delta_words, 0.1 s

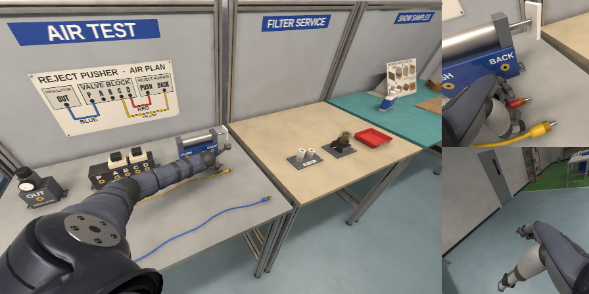R 521 121 -63, 61 57 55, 67 0 -74, 96, tips 15 -12 123, 21 106 124, 4 106 125, -13 107 122, -28 104 102. L -15 648 658, 38 91 18, 43 0 -90, 14, tips 17 -26 106, 18 -68 108, 6 -44 74, -10 -40 66, -22 -39 60. Base. Head 37 38. Camera 645, 0 62 79, 100 0 0

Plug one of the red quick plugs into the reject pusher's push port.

R right 0 L right 0 close 4t500495500i500505500m500500500r500499500l500499500 B500500500
